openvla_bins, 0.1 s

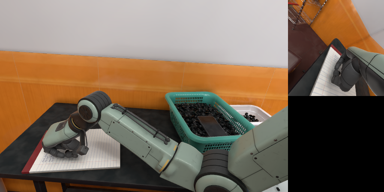R -265 203 613, -6 75 65, -100 -9 1, 0, tips 22 44 129, 25 65 131, 8 53 81, -13 50 72. Camera 470, 5 -90 -43

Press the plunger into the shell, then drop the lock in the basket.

128 128 128 128 128 128 1 128 128 128 128 128 128 128 128 128 128 128 128
